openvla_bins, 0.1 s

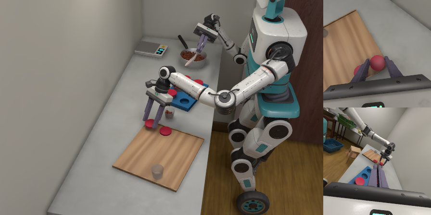R 203 -313 1765, -32 76 -56, -89 -45 -9, 3. L -56 70 1578, -32 88 35, -68 -47 57, 58. Base. Camera 1091, 1 -78 -63

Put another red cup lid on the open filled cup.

128 128 128 128 128 128 0 132 120 123 128 135 134 111 128 128 128
